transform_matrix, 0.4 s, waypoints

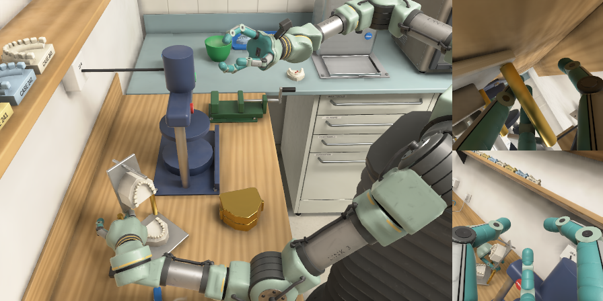R 531 200 1285, 10 98 20, 99 -10 1, 52, tips 0 -34 146, 29 16 147, -29 17 146. L 613 520 916, 83 -37 -42, 43 90 7, 40, tips 0 55 153, 7 -11 155, -12 -9 155. Camera -3 766 1677, 52 -54 -66, -72 -69 -1
right matrix: -0.033 0.995 0.097 0.531 -0.193 -0.101 0.976 0.200 0.981 0.013 0.196 1.285; gripper: 0.052; thumb: 0.000 -0.034 0.146; index: 0.029 0.016 0.147; middle: -0.029 0.017 0.146
left matrix: -0.350 0.434 0.830 0.613 0.239 0.898 -0.369 0.520 -0.906 0.069 -0.418 0.916; gripper: 0.040; thumb: 0.000 0.055 0.153; index: 0.007 -0.011 0.155; middle: -0.012 -0.009 0.155

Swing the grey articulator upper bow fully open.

right matrix: -0.033 0.995 0.097 0.530 -0.194 -0.101 0.976 0.200 0.981 0.013 0.196 1.285; thumb: 0.000 -0.035 0.146; index: 0.029 0.017 0.147; middle: -0.030 0.017 0.146
left matrix: -0.355 0.435 0.828 0.588 0.237 0.898 -0.370 0.528 -0.904 0.065 -0.422 0.934; gripper: 0.041; middle: -0.015 -0.008 0.155
